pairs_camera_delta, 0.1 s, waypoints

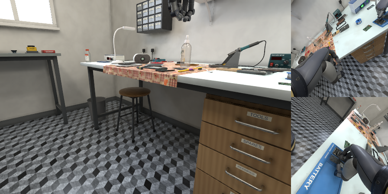R 522 -16 359, -4 95 32, -71 -25 66, 9, tips 17 28 107, 18 61 109, 6 44 68, -10 41 60, -21 40 55. L 103 -214 424, 0 96 29, -72 20 -67, 3, tips 18 -34 107, 18 -60 108, 7 -44 74, -10 -40 66, -21 -39 60. Base. Camera 856, 0 -96 -29

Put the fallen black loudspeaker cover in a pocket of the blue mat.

R: position x=+0 y=+4 z=+1 grip=-2 thumb thumb_x=+0 thumb_y=+1 thumb_z=-1 index index_x=+1 index_y=-4 index_z=-2 middle middle_x=+0 middle_y=+0 middle_z=+0 ring ring_x=+0 ring_y=+0 ring_z=+0 little little_x=+0 little_y=+0 little_z=+0 | L: position x=+1 y=+0 z=+0 thumb thumb_x=+0 thumb_y=+0 thumb_z=+0 middle middle_x=+0 middle_y=+0 middle_z=+0 little little_x=+0 little_y=+0 little_z=+0 | base forward=+0 left=+0 turn_left=+0.0
